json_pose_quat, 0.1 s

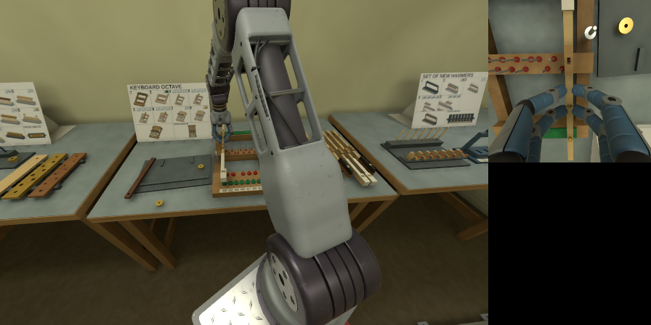R 895 -158 89, 0 0 -100, 50 87 0, 4, tips 18 -10 145, 18 10 146, -18 10 145, -18 -11 145. Base. Head -35 43. Camera 289 142 542, 60 -42 -68, -58 -82 0
{"arm": {"position": [0.895, -0.158, 0.089], "rotation": [0.001, -0.257, -0.966, 0.001], "gripper": 0.004, "thumb": [0.018, -0.010, 0.145], "index": [0.018, 0.010, 0.146], "middle": [-0.018, 0.010, 0.145], "ring": [-0.018, -0.011, 0.145]}, "base": [0.000, 0.000, 0.000], "head": [-0.614, 0.742]}

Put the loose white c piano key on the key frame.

{"arm": {"position": [0.895, -0.158, 0.077], "rotation": [0.002, -0.256, -0.967, 0.001], "gripper": 0.000, "thumb": [0.018, 0.009, 0.135], "index": [0.018, -0.019, 0.129], "middle": [-0.018, -0.016, 0.130], "ring": [-0.018, 0.015, 0.131]}}
